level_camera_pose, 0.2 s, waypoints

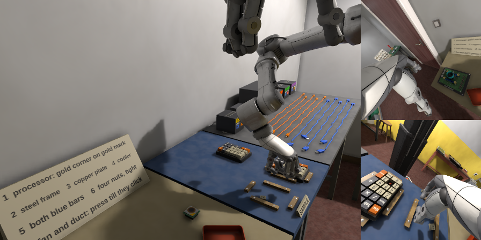R 311 490 718, 1 100 0, 76 -1 -64, 13, tips 16 30 122, 18 71 123, 7 47 80, -11 43 71. L 114 21 292, 0 100 0, 95 0 32, 104, tips 9 10 133, 25 -112 135, 6 -113 135, -11 -113 131. Base. Camera 542, -2 36 93, 100 4 0
R578622429501600500576499436013t500500500i500500500m500500500r500500500 L528505323500600500595500532104t500500500i500500500m500500500r500500500 B500500500

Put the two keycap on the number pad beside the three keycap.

R568623422500600500578500437012t500501500i500499501r500500499 L529505323500600500595500532104
